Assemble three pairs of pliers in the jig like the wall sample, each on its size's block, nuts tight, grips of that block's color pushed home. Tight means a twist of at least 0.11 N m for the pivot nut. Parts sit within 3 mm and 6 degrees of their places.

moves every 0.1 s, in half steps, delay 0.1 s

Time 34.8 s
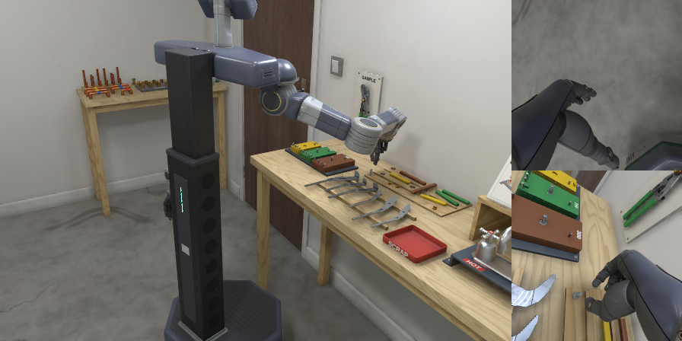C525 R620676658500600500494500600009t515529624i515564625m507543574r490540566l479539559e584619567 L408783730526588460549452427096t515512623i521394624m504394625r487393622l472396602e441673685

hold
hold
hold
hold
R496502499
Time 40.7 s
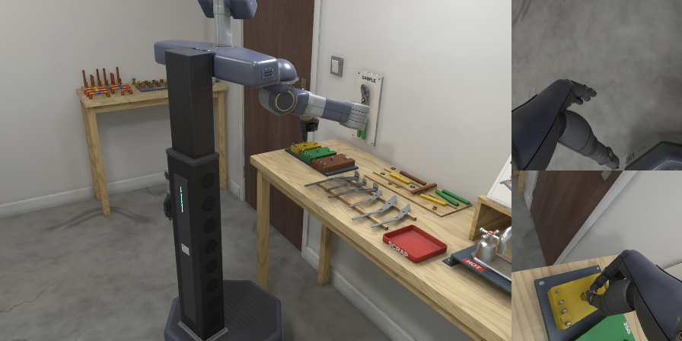C525 R558676721502600505532494594000t515538624i516555626m507545563r490543556l478542550e589621625 L408783730526588460549452427096t515512623i521394624m504394625r487393622l472396602e441673685

hold
hold
R501506498501502498500
R501514498
R499516498498502499500
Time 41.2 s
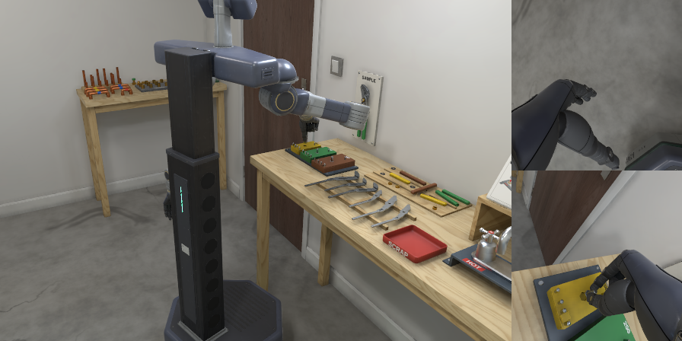C525 R558678721503600505533494594000t515538624i516555626m507545563r490543556l478542550e589622625 L408783730526588460549452427096t515512623i521394624m504394625r487393622l472396602e441673685

R499516498498502499500
R501516498
R501514498t502509497i502490496
Rt501503499i501497499
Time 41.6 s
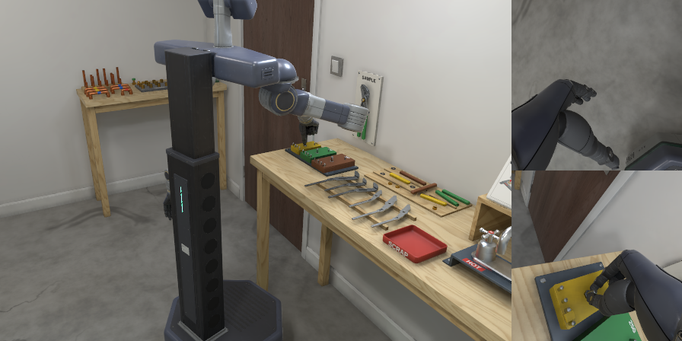C525 R558681721503600504534495594000t515537624i516555626m507545563r490543556l478542550e588623626 L408783730526588460549452427096t515512623i521394624m504394625r487393622l472396602e441673685

Rt500499500i500501500
Rt500498500i499502500
Rt500497500i499503500
Rt500496500i499504500
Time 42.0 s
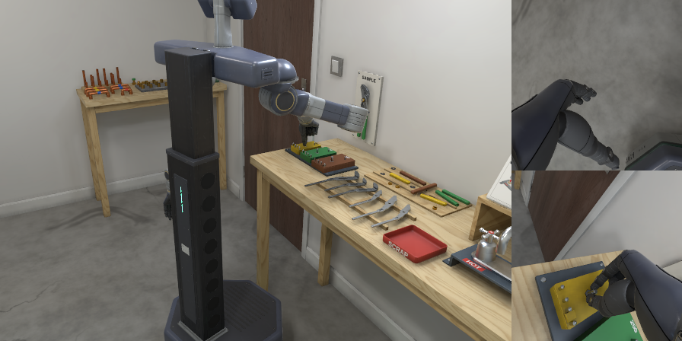C525 R558681721503600504534495594002t515534625i516558626m507545563r490543556l478542550e588624626 L408783730526588460549452427096t515512623i521394624m504394625r487393622l472396602e441673685

Rt500494500i499507500m500498503r500498504l500499503
Rt500497500m500499504r500499503
Ri500503500m500499507r500498507l501498506
Rm500500504l500499503
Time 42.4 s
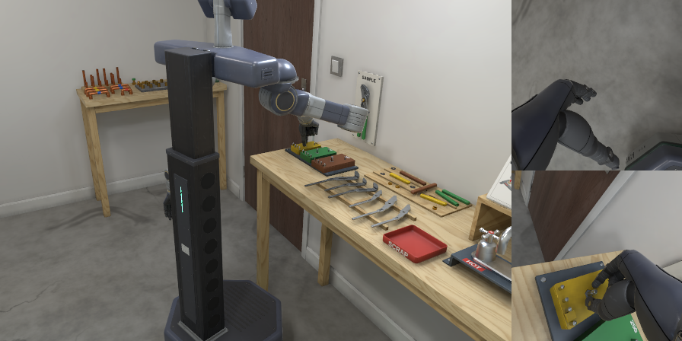C525 R558681721503600504534495594008t515531625i515563626m507544568r490541561l478540555e588624626 L408783730526588460549452427096t515512623i521394624m504394625r487393622l472396602e441673685

Ri500499499r500500504
Rm499499504r500500502l500500502
Rr500500502
hold
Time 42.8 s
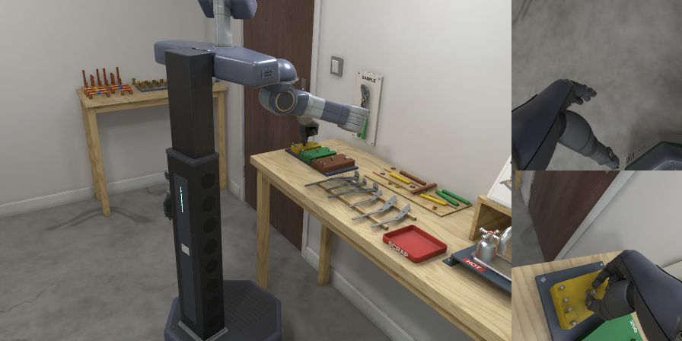C525 R558681721503600504534495594007t515531625i515562625m506543572r490541564l478540557e588624626 L408783730526588460549452427096t515512623i521394624m504394625r487393622l472396602e441673685

Rm500500502r500500502l500500502
Rm500501502
Rl501500501
R499496498l501500501
R499482498
R501464498e505480503
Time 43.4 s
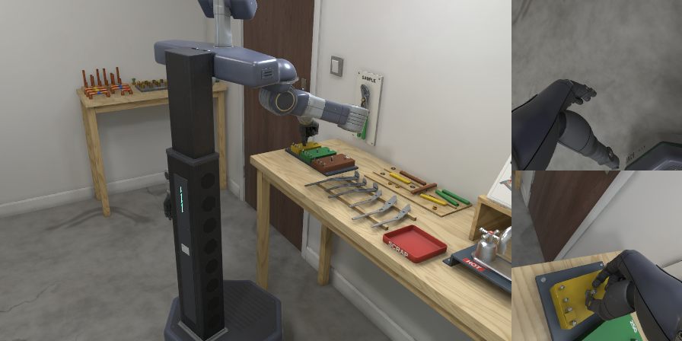C525 R558680721503600504534495594007t515531625i515563625m506544574r490541566l479540559e588623626 L408783730526588460549452427096t515512623i521394624m504394625r487393622l472396602e441673685

R501454498e507472506
R499452498e507472504
R499468498
hold
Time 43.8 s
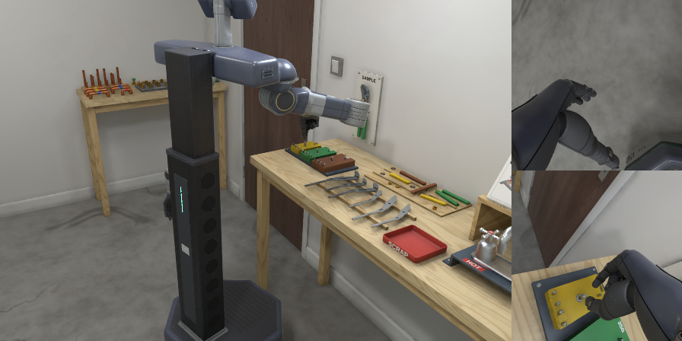C525 R558671721503600504534495594007t515531625i515563625m506544574r490541566l479540560e589618627 L408783730526588460549452427096t515512623i521394624m504394625r487393622l472396602e441673686

hold
hold
Rt500499500i500502501m500500501
Rt499490502i500513503m499501512
Rt499475502i502527502m499510532
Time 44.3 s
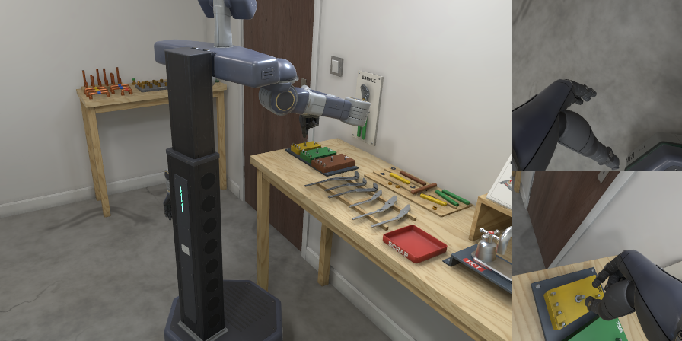C525 R558671721503600504534495594011t515529625i515566627m506543577r490541566l479540560e589618627 L408783730526588460549452427096t515512623i521394624m504394625r487393622l472396602e441673686

Rt500464499i505535499m499539546
Rt501467496i505530496m500559537
Rt501479496m501547518
Ri504507498m501530503
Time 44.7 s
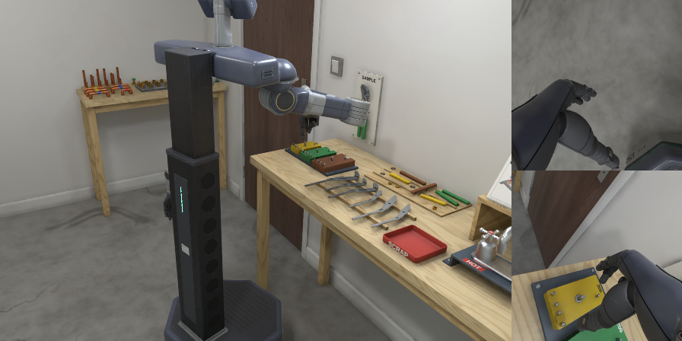C525 R558671721503600504534495594093t515491623i520604625m505595625r490541566l479540560e589618627 L408783730526588460549452427096t515512623i521394624m504394625r487393622l472396602e441673686

hold
hold
Rt500499500
hold
R503498488
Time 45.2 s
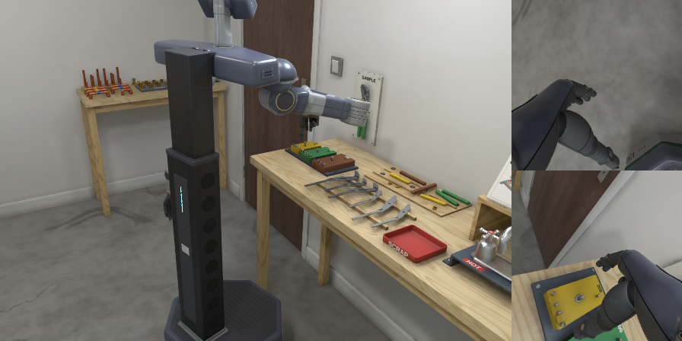C525 R558671721503600504534495594096t515488623i523605624m506606625r490541566l479540560e589618627 L408783730526588460549452427096t515512623i521394624m504394625r487393622l472396602e441673686

R513494468500498500500
R523492444500496500500t500512501i500490501m500493500
R531492421499492502500t500517501i500484501m500487500e523490413
R537496408499488502500t500516501m500487500e520486394
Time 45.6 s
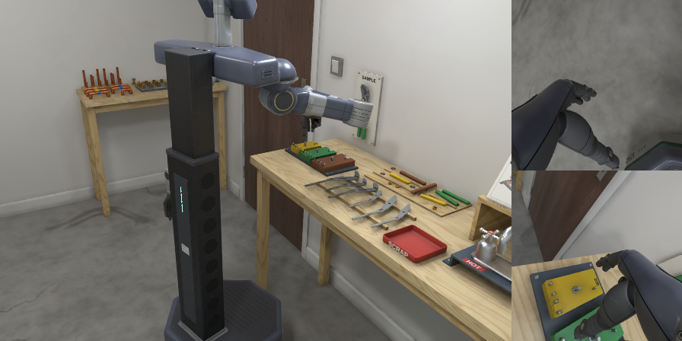C525 R562670711502600504531495595086t515497624i523596625m506600625r490541566l479540560e593617614 L408783730526588460549452427096t515512623i521394624m504394625r487393622l472396602e441673686

R540500403498484501500t500514500i501488500m500487500e512482385
R538500404498482501500t500513500i501488500m500488500e503474385
R537500406498482501500t500512500i500488500m500488500
R537500406498484501500t500511500i500488500m500488500
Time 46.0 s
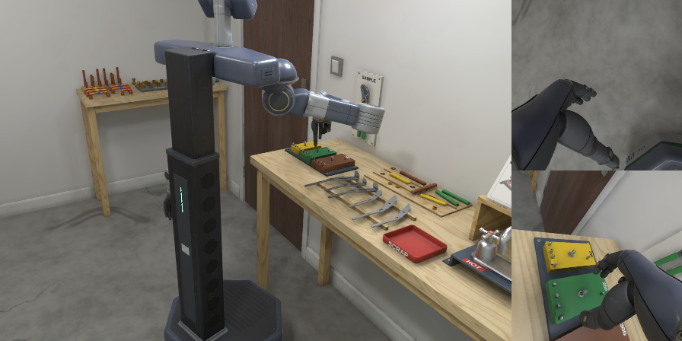C525 R570670692501600504520496598057t515512624i524582625m506586625r490541566l479540560e593612589 L408783730526588460549452427096t515512623i521394624m504394625r487393622l472396602e441673686

R539498407498484501500t500510500i500489500m500488500
R538498404498482501500i500495500m500490500e468454401
R538500404496482501500t500502500i500496500m500495500e463452405
R537500406496482499500t500502500m500497500e456466416
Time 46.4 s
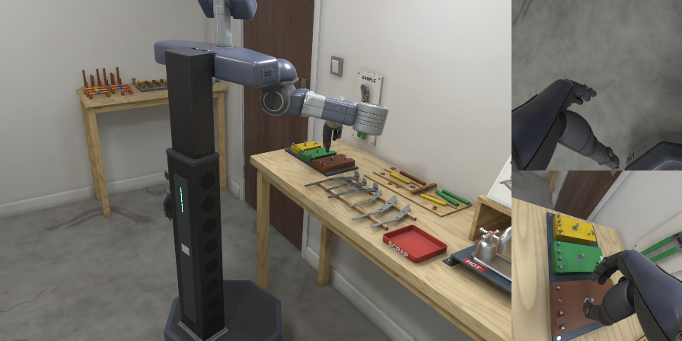C525 R578670672500600502508498600034t515523624i524571625m506572625r490541566l479540560e586603566 L408783730526588460549452427096t515512623i521394624m504394625r487393622l472396602e441673686

R539504409498484499500i500497500r500500499e449488420
R536512410498486501500t499500500i500499500r500499500e445510427
R533526416498488501500t500502500i500499500m500499500e446522438
R527536430t500501500i500501500
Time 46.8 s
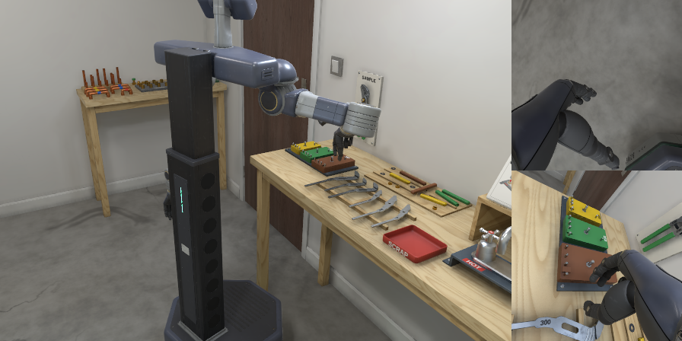C525 R586672652500600501497499600031t515523624i524569625m506570625r490540566l479540560e574604550 L408783730526588460549452427096t515512623i521394624m504394625r487393622l472396602e441673686

R516542457500496500500
R505536481
R502520494t500499500
hold
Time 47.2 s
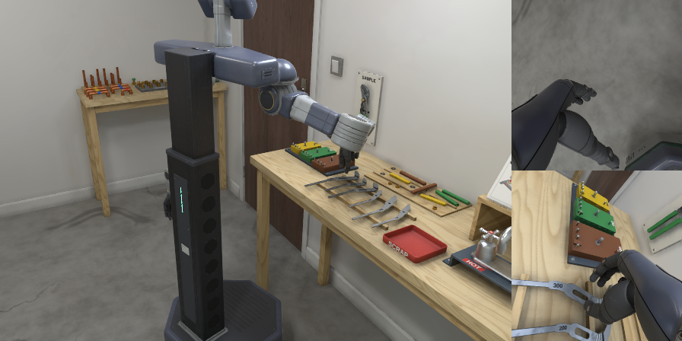C525 R589680644499600501495499600031t515524624i524570625m506570625r490540566l479540560e570610547 L408783730526588460549452427096t515512623i521394624m504394625r487393622l472396602e441673686

hold
hold
hold
R496502499
R488516499498500499500
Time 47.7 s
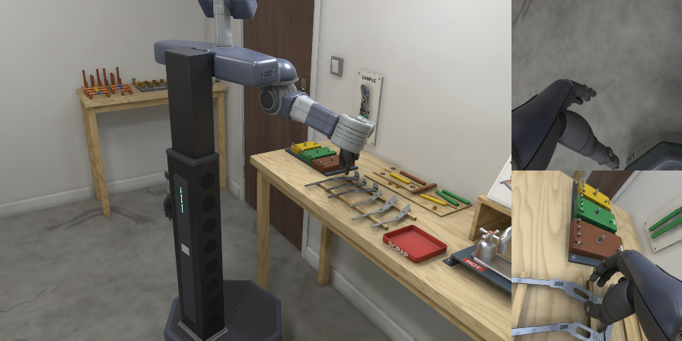C525 R589680644500600500495500600031t515523624i524570625m506570625r490540566l479540560e570610547 L408783730526588460549452427096t515512623i521394624m504394625r487393622l472396602e441673686

R480532499498498499500
R485538500e503512505
R494536500501500498500e503512505
R498522499
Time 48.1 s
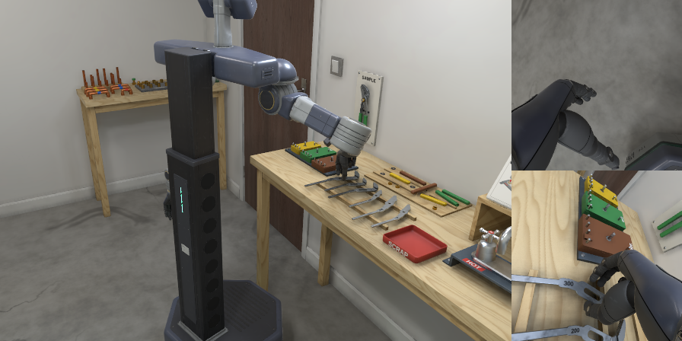C525 R587688644500600500494500600031t515523624i524570625m506570625r490540566l479540560e570612548 L408783730526588460549452427096t515512623i521394624m504394625r487393622l472396602e441673686

hold
hold
Rt500504500i500496500m500497500
Rt500505500i500495500m500496500
Ri500495500m500496500
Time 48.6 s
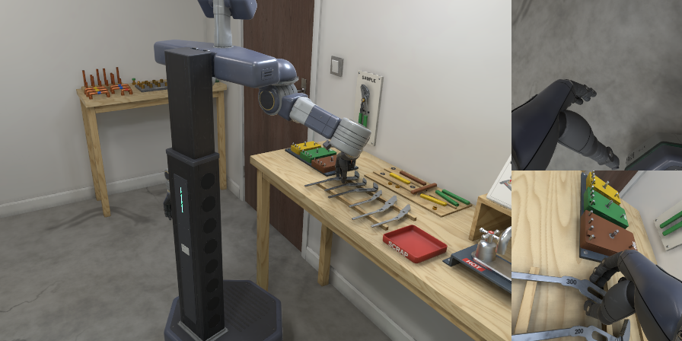C525 R587689644500600500494500600026t515526624i524567625m506567625r490540566l479540560e570613548 L408783730526588460549452427096t515512623i521394624m504394625r487393622l472396602e441673686

Rt500504500i500495500m500496500
Rt500500499i500499500m501500500
Rt501507498i499497499m500498499r500500499l500500499
Rt501514496i499494498m500495498r500500497l500500497
Rt502518495i499492497m499493497
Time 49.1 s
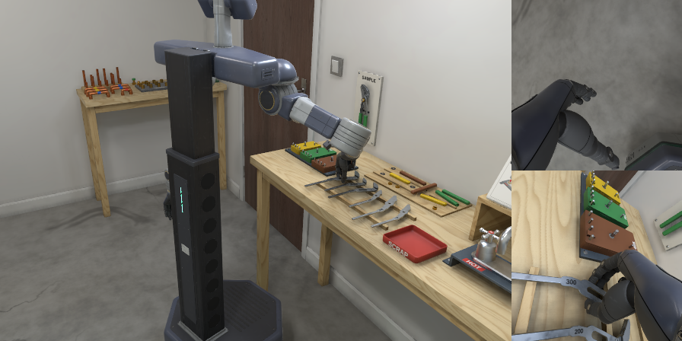C525 R587689644500600500494500600023t515528624i524565625m506565625r490540565l479540559e570613548 L408783730526588460549452427096t515512623i521394624m504394625r487393622l472396602e441673686

Rr500500497
Ri499491498r500500497l501501498
Rt501516496m500493498r500500497l501501498
Rr500500497l501501498
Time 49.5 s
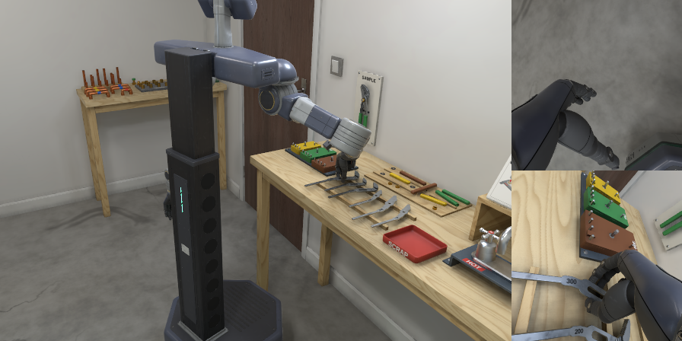C525 R587689644500600500494500600021t515528624i524565626m506565625r490540561l479540555e570613548 L408783730526588460549452427096t515512623i521394624m504394625r487393622l472396602e441673686

Rr500500497l500500498
hold
Rm500493497r500501497l500500498
hold
hold
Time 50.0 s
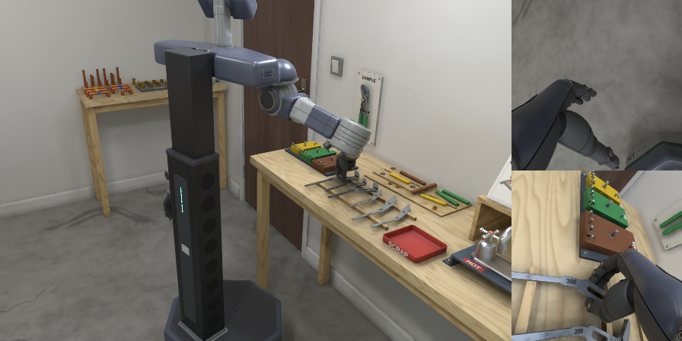C525 R587689644500600500494500600021t515528624i524564626m506565625r491541557l479541552e570613548 L408783730526588460549452427096t515512623i521394624m504394625r487393622l472396602e441673686

Rr499501499l500501498
R496500499
hold
Rr500502499
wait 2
R498474499
R498448501
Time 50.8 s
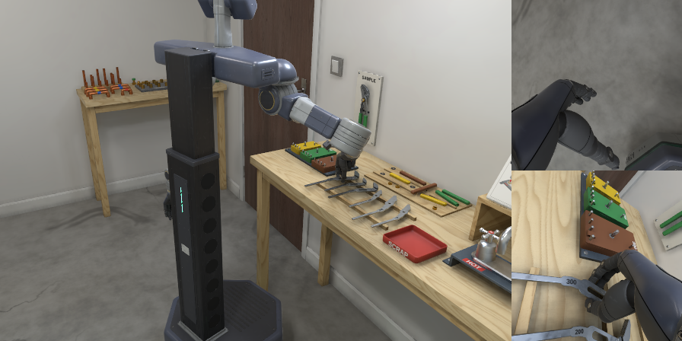C525 R587687644500600500494500600021t515528624i524564626m506565625r490543556l478542551e570612548 L408783730526588460549452427096t515512623i521394624m504394625r487393622l472396602e441673686

R494428515
R489422532e525456517
R481436555e543460540
R476458574e555470558
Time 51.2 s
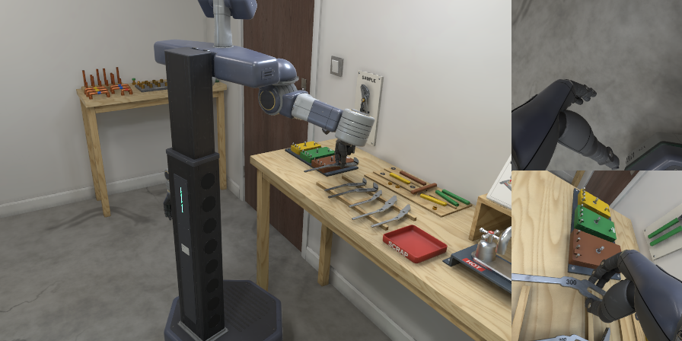C525 R585673651500600499494501600021t515528624i524564626m506565625r490543556l478542551e575604551 L408783730526588460549452427096t515512623i521394624m504394625r487393622l472396602e441673686

R473478586502500501500e559486575
R473492588e555496581
R472506584e548506583
R474516576e539512579
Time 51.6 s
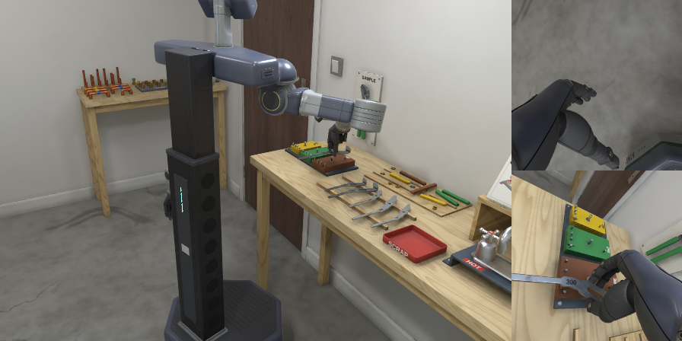C525 R579671670500600500494500600021t515528624i524564626m506565625r490543556l478542551e587602569 L408783730526588460549452427096t515512623i521394624m504394625r487393622l472396602e441673686

R482528551e524520558
R491530527t503516495i498492497e511522530
R496518507e502518509
R498504499502500499500e499506502
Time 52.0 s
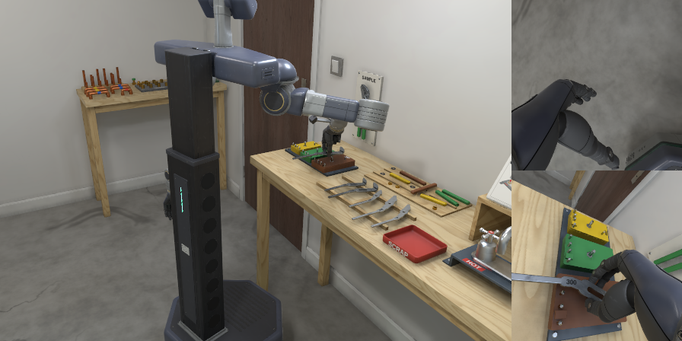C525 R577677678500600500494500600021t515528624i524565625m506565625r490543556l478542551e591606577 L408783730526588460549452427096t515512623i521394624m504394625r487393622l472396602e441673686

Re500498500
R499498498
hold
R499500498
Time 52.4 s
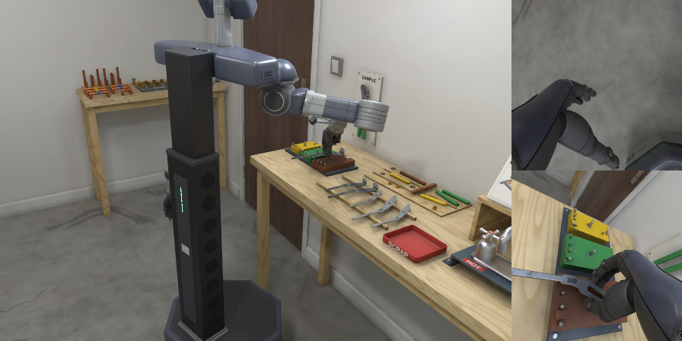C525 R577677678500600501494499600021t516529624i523565625m506565625r490543556l478542551e591606577 L408783730526588460549452427096t515512623i521394624m504394625r487393622l472396602e441673685

R499506496501498498500
R502512494502496494500
R501516496t501515495
R499516498
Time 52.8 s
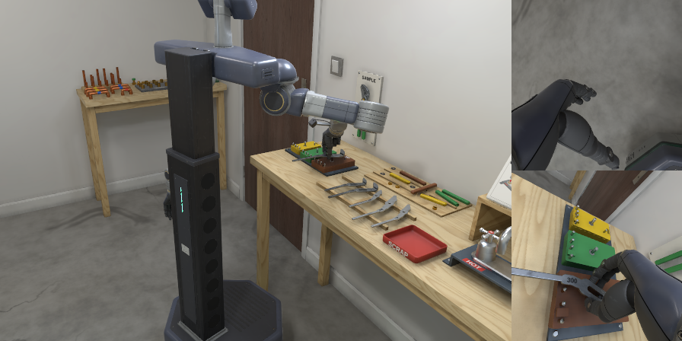C525 R577679677503600501492499600021t516529624i523565625m506565625r490543556l478542551e590608576 L408783730526588460549452427096t515512623i521394624m504394625r487393622l472396602e441673685

R498516499
R498516499t500512497i499493498m499495498
R498510499t500504499i500498499m500498499
Rt500499500i500501500m500501500
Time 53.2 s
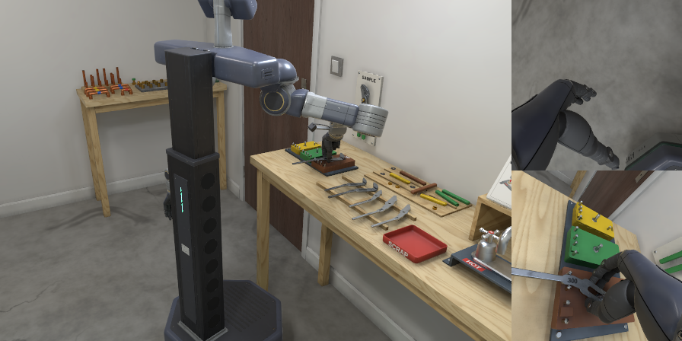C525 R577682677503600501492499600022t515528624i523565625m506565625r490543556l478542551e590610577 L408783730526588460549452427096t515512623i521394624m504394625r487393622l472396602e441673685

Rt501498500i500502500m500502500
Rt501496500i500503500m500503500
Ri500503500
hold
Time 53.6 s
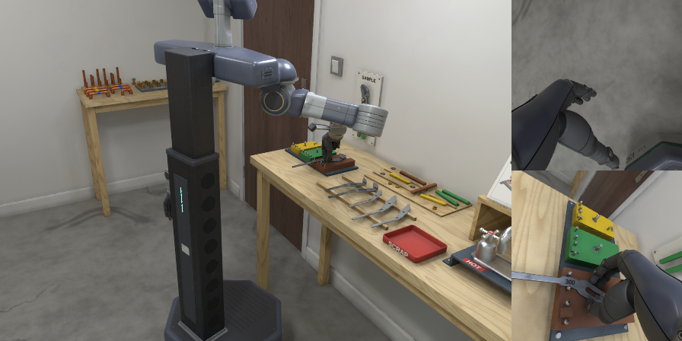C525 R577683678503600501492499600027t516526623i523568625m506568625r490543556l478542551e590610577 L408783730526588460549452427096t515512623i521394624m504394625r487393622l472396602e441673686

R499502496i500503501
hold
Rt500497501
hold
Ri500502500
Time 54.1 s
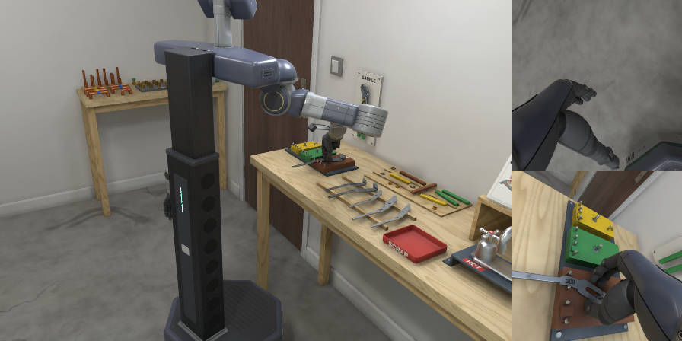C525 R577682677503600501492499600030t516524624i523570625m506569625r490543556l478542551e590610577 L408783730526588460549452427096t515512623i521394624m504394625r487393622l472396602e441673686

hold
Ri500502500
hold
R501498498t499501500i500498500m500499500r500497510l501497509
R501472496t499505499i500497499m500497499
R503444490t500512498i500494499m500494499r500499505l500499505e500462485
R515440458500496500500t501517496i499492498m500492497r500501498l500501498e486452457
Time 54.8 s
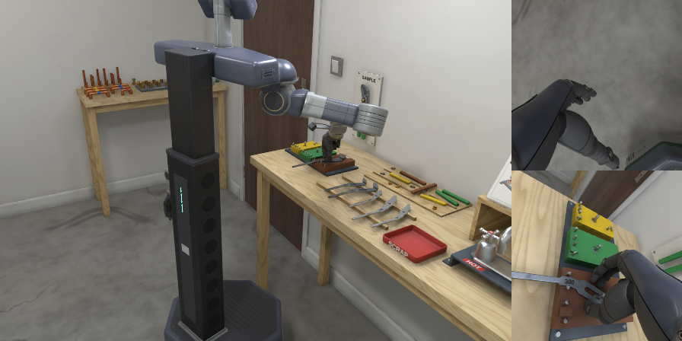C525 R578678677503600501492499600026t515527624i523568625m506567625r490540564l479539558e590606575 L408783730526588460549452427096t515512623i521394624m504394625r487393622l472396602e441673685

R532454426500492500500t500498501i500500501m500501501r500500501l500500501
R542476404500484500500r500500502l500500502
R545492398500478500500i501504501r500500502l500499502
R545498398499472502500r500500502l500500501
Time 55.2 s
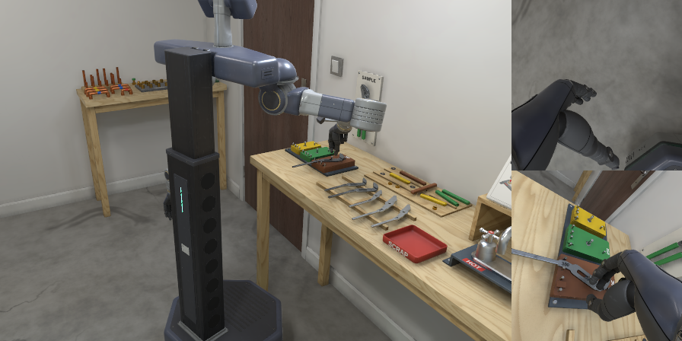C525 R586670658503600502482499598024t515528624i523567625m506566625r490540565l478539559e580604557 L408783730526588460549452427096t515512623i521394624m504394625r487393622l472396602e441673686

R545500400498468501500m500501500e451524444
R545500400498466501500t500499500e461518461
R545500398498464501500e472510474
R545500398498464501500e480504482
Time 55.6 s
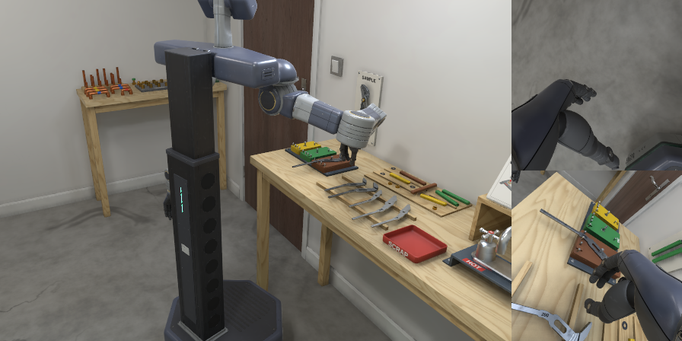C525 R595670639502600502461499592026t515527624i524567625m506567625r490540566l478539559e571608548 L408783730526588460549452427096t515512623i521394624m504394625r487393622l472396602e441673686

R545500398498464499500e487502488
R546502396498466499500e495494495
R546502396496466501500e502494501
R545502398496468501500e509492506
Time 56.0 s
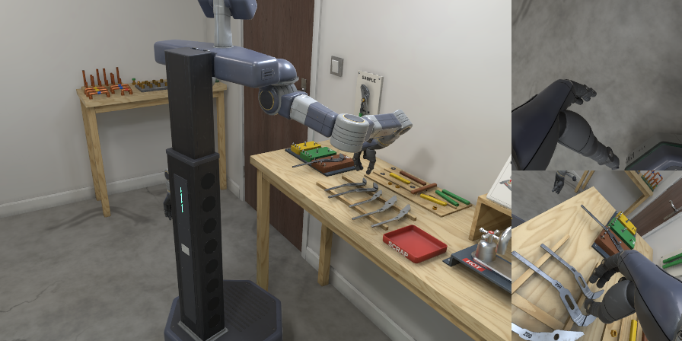C525 R604670616501600502439499579026t515526624i524567625m506567625r490540566l478539559e568608546 L408783730526588460549452427096t515512623i521394624m504394625r487393622l472396602e441673686

R545506400496470501500e512490509
R544518404496476499500e515496512
R539532413498482499500e515506514
R527544439498488499500
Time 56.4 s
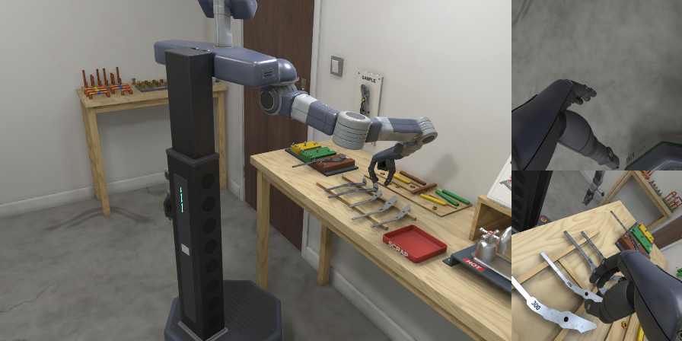C525 R614673595500600501425499566026t515526624i524567625m506567625r490540566l478539559e571608548 L408783730526588460549452427096t515512623i521394624m504394625r487393622l472396602e441673686

R513546468
R503528488
R499508498
hold
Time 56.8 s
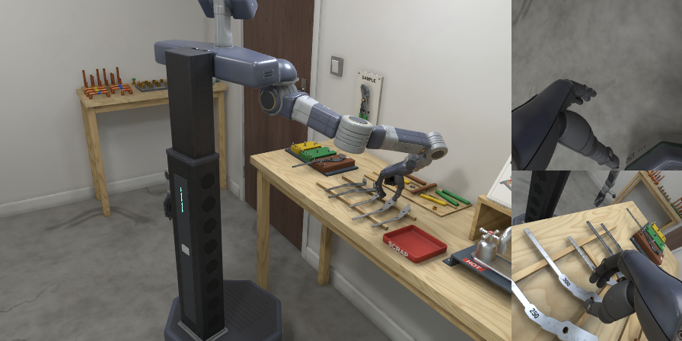C525 R617681589500600501422500563026t515526624i524567625m506567625r490540566l478539559e572611549 L408783730526588460549452427096t515512623i521394624m504394625r487393622l472396602e441673686

hold
hold
R498502499
R491516494498502501500
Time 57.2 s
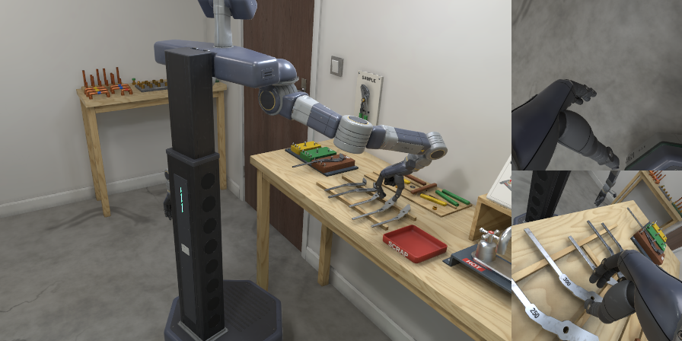C525 R617681589501600500422500563026t515526624i524567625m506567625r490540566l478539559e572611549 L408783730526588460549452427096t515512623i521394624m504394625r487393622l472396602e441673686

R486532490
R489538493
R495532497e501512504
R496518499e501500502
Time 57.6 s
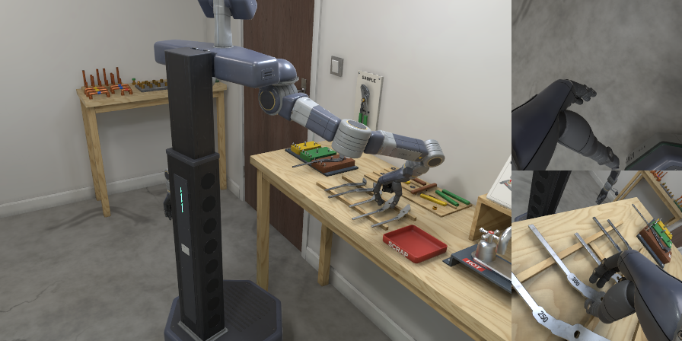C525 R615688587500600500423500564026t515526624i524567625m506567625r490540566l478539559e571615549 L408783730526588460549452427096t515512623i521394624m504394625r487393622l472396602e441673686

R498506499e500498500
Re498500499
Rt500504500i500497500m500496500
Ri500496500m500495500
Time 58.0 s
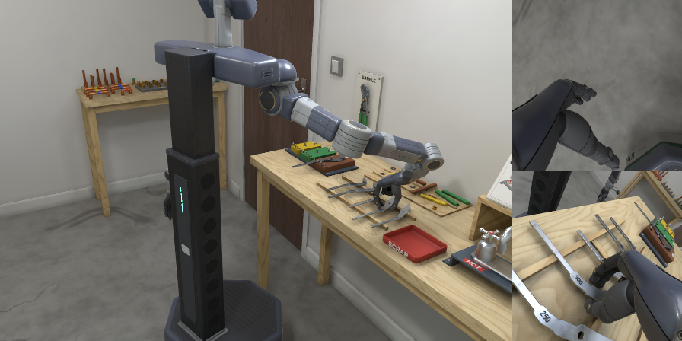C525 R615689587500600499423500564025t515527624i524567625m506567625r490540566l478539559e571614550 L408783730526588460549452427096t515512623i521394624m504394625r487393622l472396602e441673686

Rt500504500i500496500m500495500
Rt500504500i500496500m500495500
Rt500504500i500496500m500495500
Rt500499500i500495500m500500499
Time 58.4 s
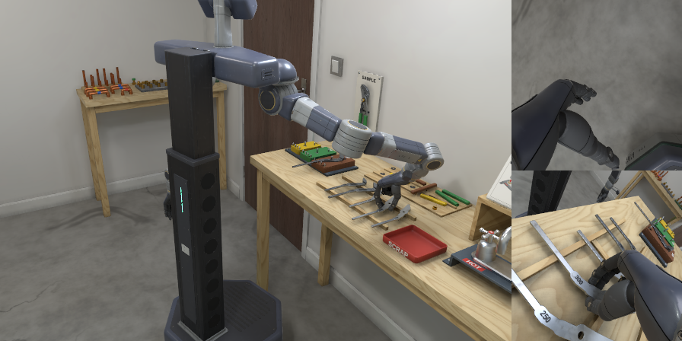C525 R615689587500600499423500564017t515530625i524562625m506562626r490540566l478539559e571614550 L408783730526588460549452427096t515512623i521394624m504394625r487393622l472396602e441673686

R498498499t500503499i500499500m500498499
Rt501510497i499497499m500495498r500500498l501500499
Rt502518495i499495498m500492497r500500497l501500497
Rt502519494i499493497m499491496
Ri499492497r500500497
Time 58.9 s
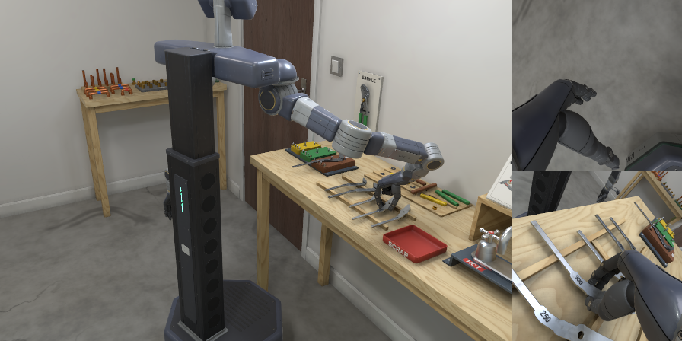C525 R615689587500600499423500564015t515531624i524561625m507561625r490540564l479539557e571614550 L408783730526588460549452427096t515512623i521394624m504394625r487393622l472396602e441673686

Rm499491496r500500497l501500497
Rt501517495
Rr500500497
Rr500500497l500500498
hold
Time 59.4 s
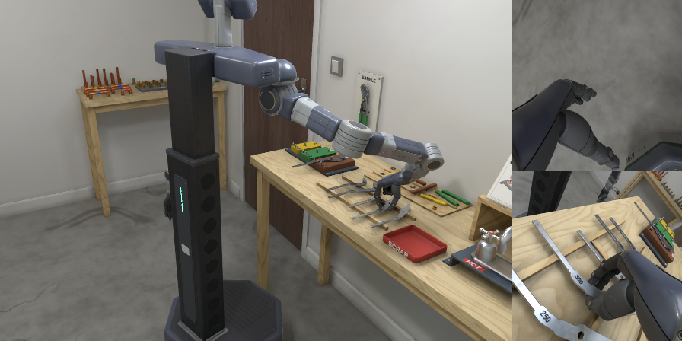C525 R615689587500600499423500564014t515532624i524561625m506561625r490540560l480539554e571614550 L408783730526588460549452427096t515512623i521394624m504394625r487393622l472396602e441673686

hold
R498468501r500501498l500501499
R495438505
R485422527
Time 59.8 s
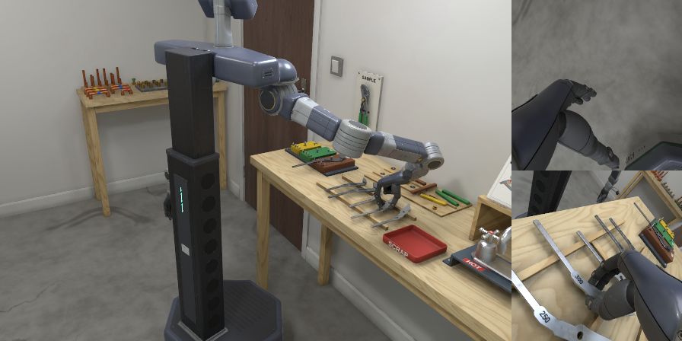C525 R615685588500600499423500564014t515532624i524561625m506561625r491540558l479540552e571612548 L408783730526588460549452427096t515512623i521394624m504394625r487393622l472396602e441673686

R472424553r499501499l500501499e495466488
R463442577e501472496
R458464590e507486504
R454482597r500502499l500501499e513498512
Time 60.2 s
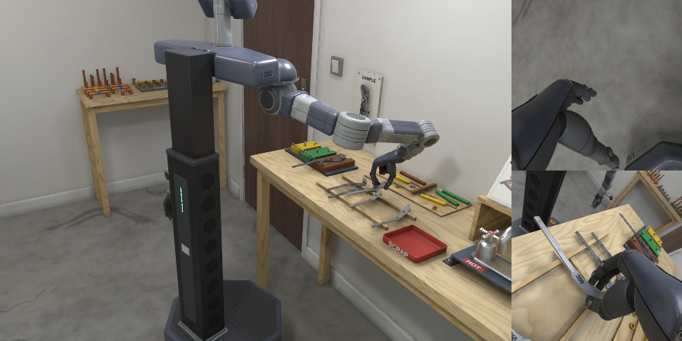C525 R609671600500600499423501564014t515532624i524561625m506561625r490541557l478541551e571606547 L408783730526588460549452427096t515512623i521394624m504394625r487393622l472396602e441673686

R453490599e520506520
R454494597502500501500e526508528
R454498597e527508530
R452500597504498501500e532510537
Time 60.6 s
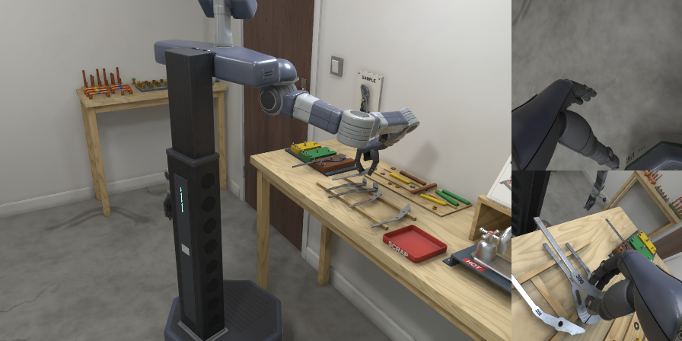C525 R600670622500600499423500564014t515532624i524561625m506561625r490543556l478542551e576607552 L408783730526588460549452427096t515512623i521394624m504394625r487393622l472396602e441673686

R452498597e534510544
R454496597e536508551
R454496597502500501500e537504555
R454498597e537508564
